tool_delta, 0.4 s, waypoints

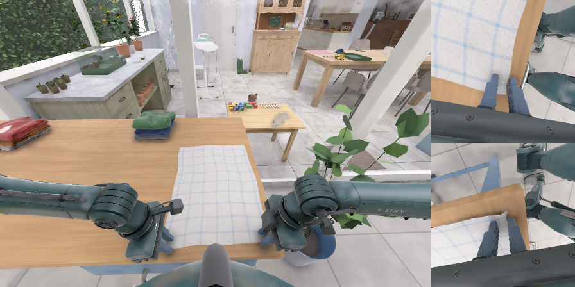R 132 467 174, -27 96 0, 1 1 -100, 17. L -126 467 158, 26 96 3, 7 1 -100, 17. Base. Head 0 39. Camera 1303, 0 63 78, 100 0 0

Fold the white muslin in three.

R501494502500501500491 L499494501500499499491 B500500500 E500500
